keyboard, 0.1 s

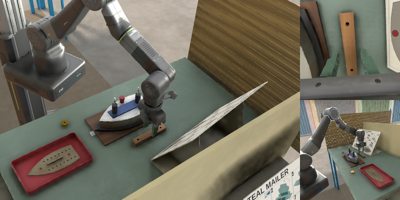R 71 986 851, 0 100 0, 59 0 -80, 42. Base. Camera 1036, 5 70 71, 100 -7 0

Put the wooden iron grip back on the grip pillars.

> f10
